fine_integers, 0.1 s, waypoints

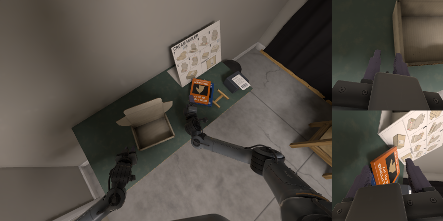R 572 -214 96, 91 -18 -38, 36 -12 92, 70. L 324 180 105, 57 1 -82, 2 -100 0, 28. Base. Head -8 68. Camera 216 -8 885, 37 -5 -93, -14 -99 0
57173,-21398,9555,16404,12800,9155,7006,32417,18039,10527,-29895,-378,-9444,2841,0,0,0,-1399,11868

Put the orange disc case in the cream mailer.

57089,-21992,7955,15571,10750,8510,7006,32494,17996,10512,-29892,-410,-9556,2841,18,-6,1,-1297,11866
